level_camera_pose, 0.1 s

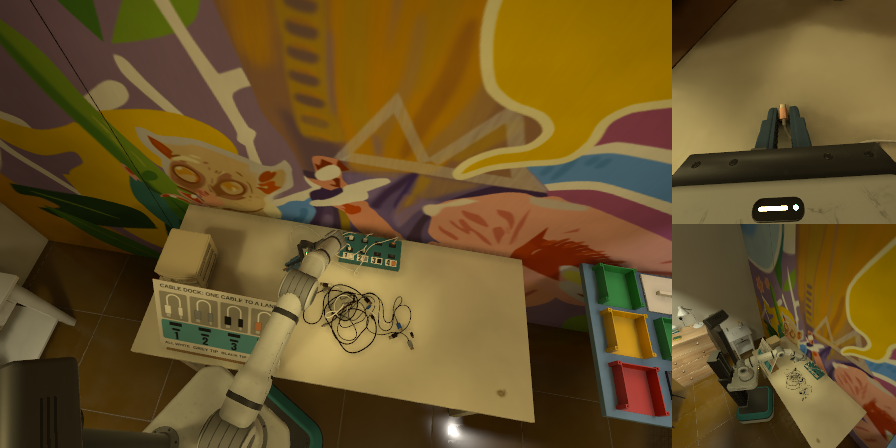R -97 1439 603, -76 61 -21, -27 0 96, 13. Base. Camera 2194, 5 87 49, 100 -6 0
R476860401424561479473500596013 B500500500

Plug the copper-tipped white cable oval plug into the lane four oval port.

R476860401424562479473500596000
